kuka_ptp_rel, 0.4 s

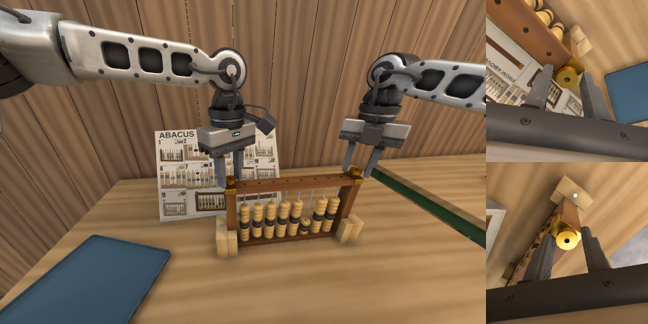R joints 111 20 -96 61 -73 101 -122, 543 -136 223, 0 1 -100, -29 -96 -1, 35. L joints 136 34 -119 101 -54 84 116, 414 147 223, 0 0 -100, -87 49 0, 35. Torso joints 316. Base. Head 17 27. Camera 127 27 419, 85 27 -45, 30 -95 0

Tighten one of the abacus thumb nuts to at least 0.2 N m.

R: PTP_REL {A1 -0.39, A2 -0.04, A3 1.07, A4 0.18, A5 -1.14, A6 0.59, A7 -33.80}
L: PTP_REL {A1 5.00, A2 -2.75, A3 -6.88, A4 0.07, A5 4.57, A6 -3.93, A7 30.97}
SET_torso({t1 -0.9})
